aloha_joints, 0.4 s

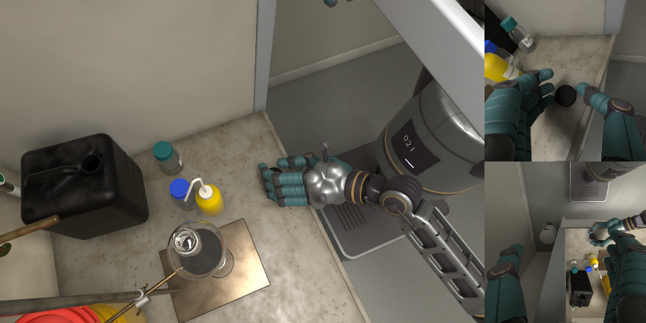R joints 14 -9 16 105 -18 85 -86, 445 -327 1421, 0 0 -100, 0 100 0, 202, tips 0 -119 232, 37 116 235, 0 116 235, -37 116 235. L joints 67 104 66 137 -148 53 95, 593 -91 939, 54 -63 -55, -84 -41 -35, 54, tips 0 42 232, 37 -39 235, 0 -40 235, -37 -40 235. Torso joints 171. Camera 796 168 1786, -13 -36 -93, -93 37 -2
[1.172, 1.818, 1.157, 2.390, -2.581, 0.927, 1.657, 0.27, 0.000, 0.042, 0.232, 0.037, -0.039, 0.235, 0.000, -0.040, 0.235, -0.037, -0.040, 0.235, 0.249, -0.162, 0.284, 1.834, -0.305, 1.478, -1.509, 1.00, 0.000, -0.119, 0.232, 0.037, 0.116, 0.235, 0.000, 0.116, 0.235, -0.037, 0.116, 0.235, 0.171]

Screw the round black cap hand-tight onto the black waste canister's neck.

[1.173, 1.821, 1.149, 2.385, -2.589, 0.922, 1.652, 0.20, 0.000, 0.033, 0.230, 0.037, -0.032, 0.234, 0.000, -0.033, 0.234, -0.037, -0.033, 0.234, 0.249, -0.162, 0.284, 1.834, -0.305, 1.478, -1.509, 1.00, 0.000, -0.119, 0.232, 0.037, 0.116, 0.235, 0.000, 0.116, 0.235, -0.037, 0.116, 0.235, 0.171]
